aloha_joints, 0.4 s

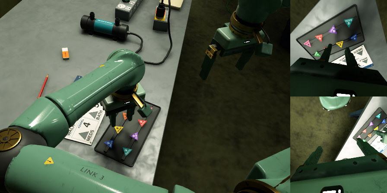R joints 116 20 -88 105 -110 113 -131, 409 -32 241, 0 1 -100, 0 100 1, 110. L joints 91 49 -92 110 114 -102 96, 462 222 63, 1 0 -100, -6 100 0, 42. Torso joints 305. Camera 92 387 647, 55 -35 -76, -41 -91 12
[1.581, 0.858, -1.598, 1.918, 1.988, -1.780, 1.683, 0.38, 2.018, 0.341, -1.534, 1.841, -1.917, 1.980, -2.280, 1.00, 0.305]

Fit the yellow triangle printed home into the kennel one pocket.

[1.535, 0.856, -1.602, 1.904, 1.930, -1.742, 1.660, 0.38, 2.025, 0.570, -1.546, 1.977, -1.926, 2.014, -2.389, 1.00, 0.306]
